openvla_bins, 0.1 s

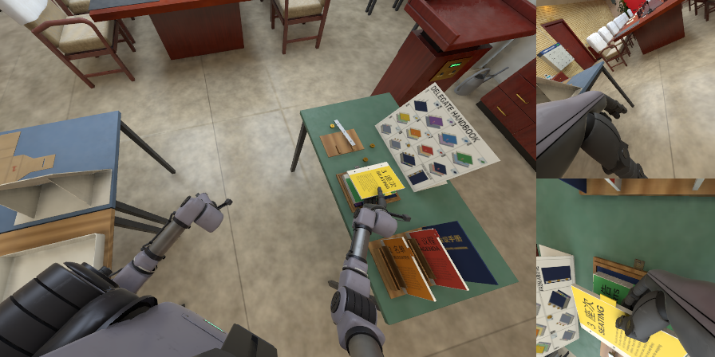R 497 57 834, 28 -85 46, 19 51 84, 0, tips 15 36 124, 21 52 125, 5 50 125, -11 48 121, -28 46 109. L -249 119 821, 4 34 94, 72 64 -26, 96, tips 15 12 123, 26 -105 124, 5 -106 125, -16 -106 122, -40 -102 103. Base. Camera 878, 0 -39 -92

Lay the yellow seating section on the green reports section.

129 128 129 128 128 128 0 128 128 128 128 128 128 128 128 128 128 128 128 128 128 128 128 128 128 128 128 128 255 128 128 128 128 128 128 128 128 128 128 128 128 128 128 128 128 128 128
